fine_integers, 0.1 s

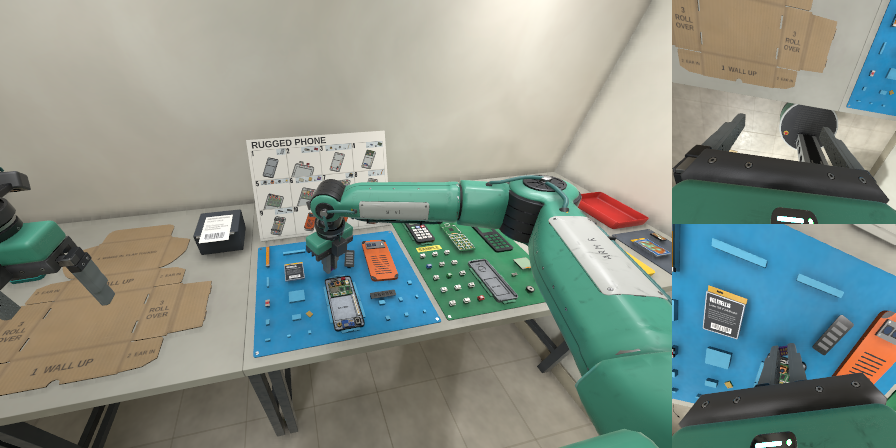R 607 -93 31, 1 0 -100, 50 -87 0, 12. L 432 324 236, 0 0 -100, 0 -100 0, 110. Base. Camera 140 -15 552, 77 -15 -62, -19 -98 0
60727,-9316,3132,30348,8110,232,1203,43177,32387,23575,31406,7,-39,11000,0,0,0

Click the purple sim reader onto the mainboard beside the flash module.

57463,-11206,3103,31217,3679,77,922,43175,32366,23608,31416,7,-20,11000,3,-4,-2
